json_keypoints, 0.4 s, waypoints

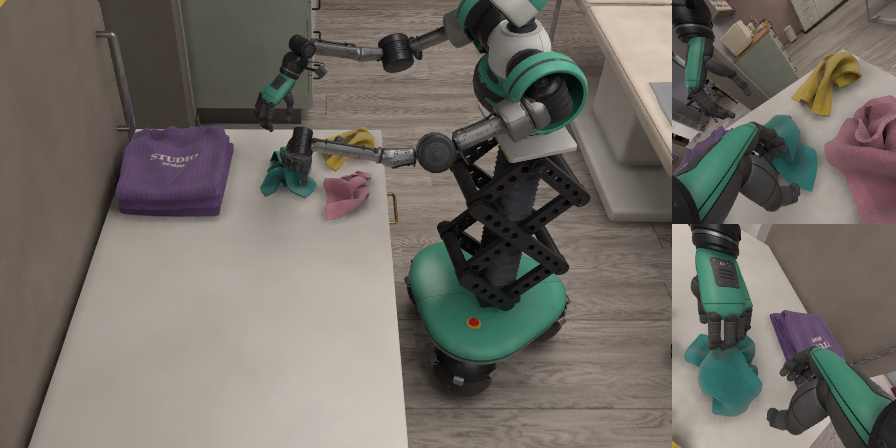R 659 -131 928, 0 -1 -100, 85 53 0, 50, tips 15 14 124, 20 79 125, 4 79 126, -13 80 122, -28 82 109. L 616 33 862, 0 -4 -100, -2 100 -4, 47, tips 14 -16 124, 21 -78 126, 4 -78 125, -12 -78 122, -27 -80 109. Base. Camera 810 1646 2139, -13 -73 -67, -99 17 1
{"right": {"points": [659.0, -130.0, 1048.2, 629.6, -149.4, 928.3, 688.6, -112.2, 928.1], "thumb": [15.2, 14.3, 124.4], "index": [20.5, 79.0, 125.5], "middle": [3.7, 79.3, 125.7], "ring": [-12.6, 80.2, 121.5], "little": [-27.9, 82.0, 109.3]}, "left": {"points": [616.6, 38.6, 982.0, 615.7, 67.0, 860.6, 616.7, -0.5, 863.7], "thumb": [14.5, -15.5, 123.9], "index": [21.0, -77.9, 125.8], "middle": [3.6, -78.1, 125.5], "ring": [-12.4, -78.4, 121.7], "little": [-27.4, -80.5, 108.9]}, "base": [0.0, 0.0, 0.000]}

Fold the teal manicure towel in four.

{"right": {"points": [659.1, -130.1, 1048.1, 629.7, -149.4, 928.2, 688.6, -112.3, 928.0], "thumb": [15.4, 14.4, 124.4], "middle": [3.7, 79.2, 125.6], "ring": [-12.6, 79.5, 121.5], "little": [-27.9, 81.9, 109.3]}, "left": {"points": [616.0, 39.4, 945.6, 615.0, 68.1, 824.2, 616.1, 0.1, 827.2], "thumb": [14.7, -15.6, 123.9], "index": [21.0, -77.8, 125.9], "middle": [3.5, -78.3, 125.3], "ring": [-12.4, -77.7, 121.8], "little": [-27.6, -79.6, 109.1]}, "base": [0.1, 0.1, 0.000]}
